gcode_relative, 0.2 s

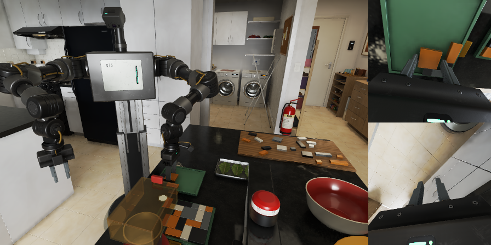R 589 -224 1013, 0 0 -100, -45 90 0, 30. L 554 206 941, 10 -5 -99, 87 -48 11, 56. Base. Camera 1329 118 1496, -92 18 -36, 19 98 0

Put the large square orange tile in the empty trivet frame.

T2 G91 G1 X5.4 Y-2.9 Z0.1
